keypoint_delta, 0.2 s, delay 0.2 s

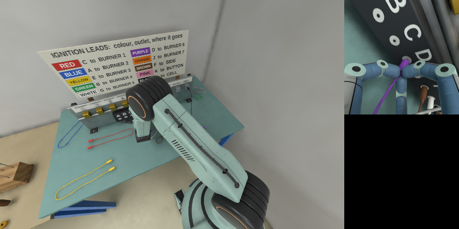R -246 661 510, -35 42 84, 72 -45 53, 5, tips 0 -11 132, 8 5 133, -10 5 133. Base. Camera 1547, 0 78 62, 100 0 0

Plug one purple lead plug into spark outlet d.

R495499511505498503497503498t500505498i494497497m506497497 B500500500
